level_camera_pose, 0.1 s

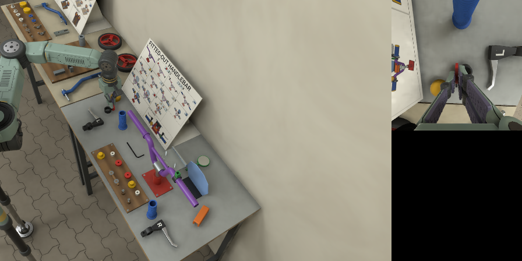R -221 1215 1087, 0 100 0, -80 0 -60, 5. Base. Camera 1263, 11 78 62, 99 -14 0
R445804522500600500420500440005 B500500500

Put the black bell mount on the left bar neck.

R445801520500600500420500440000
